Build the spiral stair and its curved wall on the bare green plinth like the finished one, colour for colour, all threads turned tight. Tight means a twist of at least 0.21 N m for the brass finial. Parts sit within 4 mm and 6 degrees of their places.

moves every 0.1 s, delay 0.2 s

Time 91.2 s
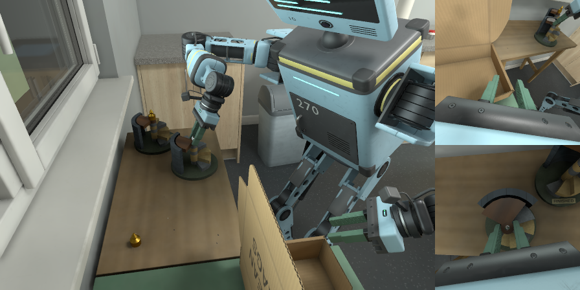C534 R480632450458589486466499594026e479575531 L563625351424558531538500593036e681586343

R500501500500500500511
hold
hold
hold
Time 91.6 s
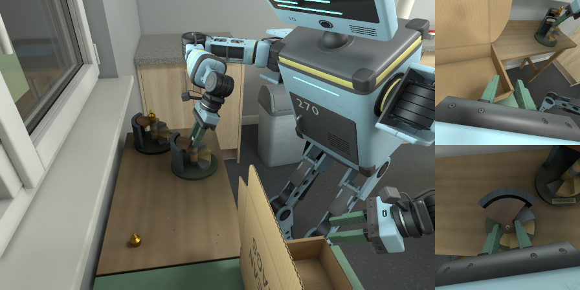C534 R480633450458589486466499594037e479575531 L563625351424558531538500593036e681586343

hold
R500496500
R501491500
R501485499500499500500
R498481496
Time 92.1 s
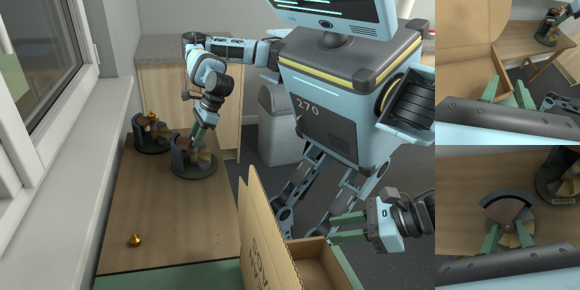C534 R480631450458589486466499594037e479574531 L563625351424558531538500593036e681586343

R489482489499498501500
R479487480499496503510
R469494471498495504500e498496482
R463498464497494505500e497498479 Le500499500
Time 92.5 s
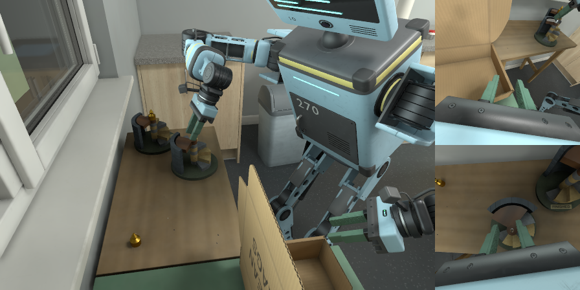C534 R475624446456588484463499593045e478571529 L563625351424558531538500593036e681586343

R460500462497494505500e497500477
R460501463498494505500
R463500461497494505500
R469506460497494505500
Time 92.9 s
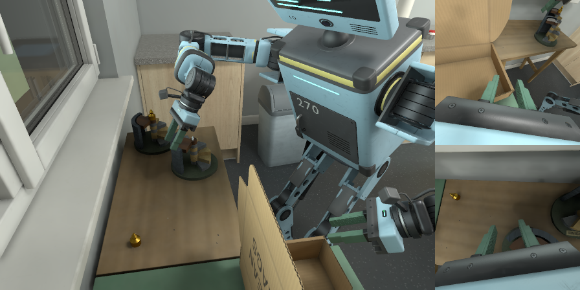C534 R459622429452585477455499589047e477571519 L563625351424558531538500593036e680585343

R477508457497494505500
R485512455497494504500
R491515454497495504500e503509462
R494517453497496504500e506510460
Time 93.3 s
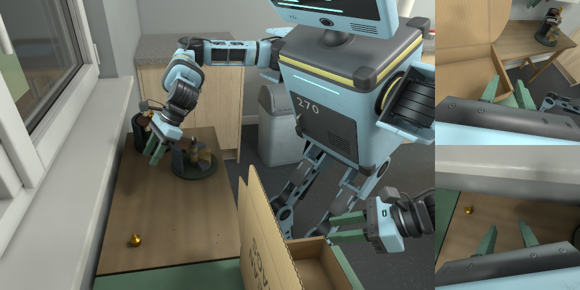C534 R449626411450581469447500585047e477575505 L563625351425558531538500593036e680585343

R495517453497496504500e508513459
R495516453497495504500e511513459
R496520453498495503500
R495516453497496503500
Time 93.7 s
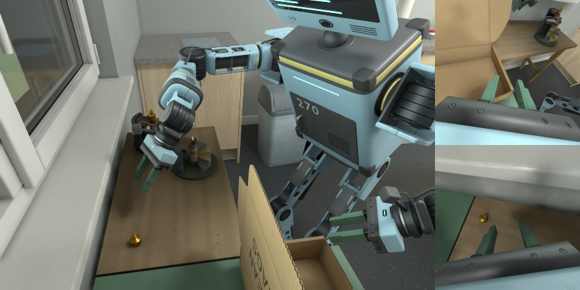C534 R446634388448576462441500581047e481580487 L563625351424558531538500593036e681586343

R496517456497496503500
R496514459497496503500
R498510471498497502500
R499507483499498502500
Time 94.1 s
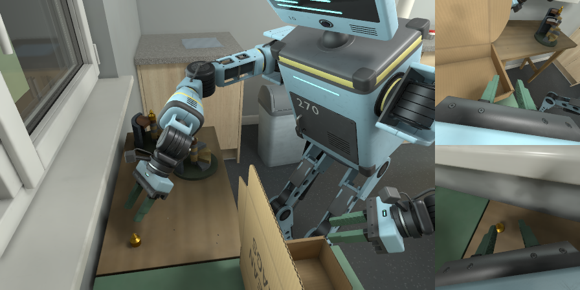C534 R444640371447574457437500578047e490587469 L563625351425558531538500593036e680586343

R499504491499499501500
R500503496
R500500498
hold
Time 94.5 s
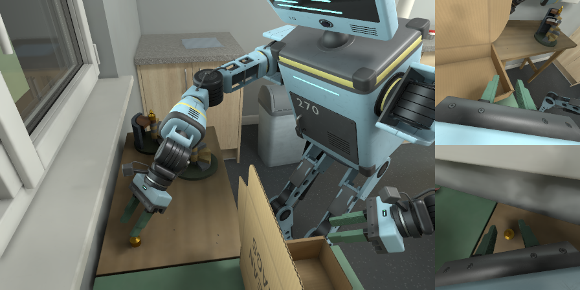C534 R444642366447572456436500577047e494589464 L563625351425558531538500593036e680586343

R500500500
hold
R500501500
R501504500
R502508500
R502513500499500501500
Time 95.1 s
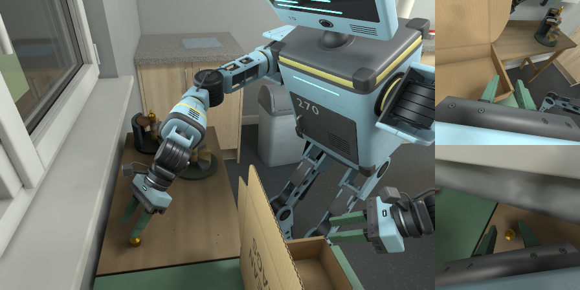C534 R444643366447572455436500576047e494589463 L563625351424558531538500593036e681586343

R502516500
R501517500
R500515499
R500515500
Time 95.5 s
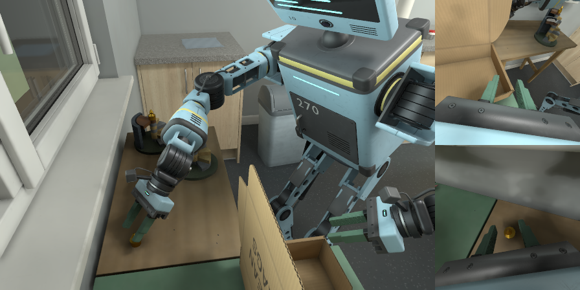C534 R445648366447572455436500576047e495593463 L563625351424558531538500593036e681586343

R501514500
R500510500
R500506500
R500503500
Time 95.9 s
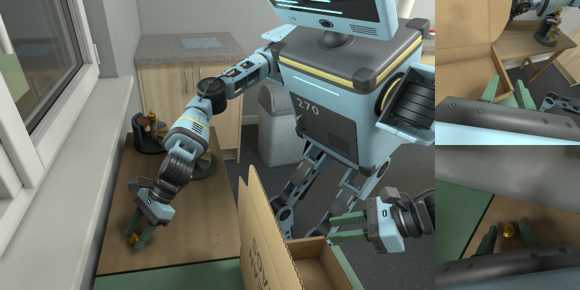C534 R445654366447572455436500576047e497596462 L563625351424558531538500593036e681586343

hold
hold
R500500500500500500460
R500500500500500500460
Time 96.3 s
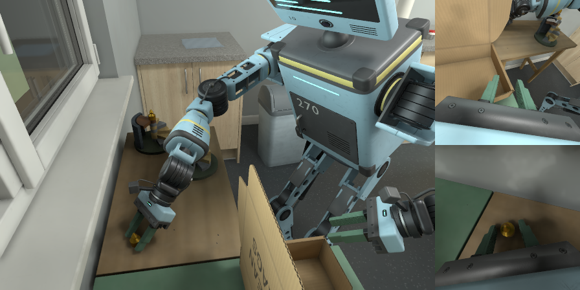C534 R445655366447572455436500576047e498597462 L563625351424558531538500593036e681586343

R500500500500500500460
hold
hold
R500496500
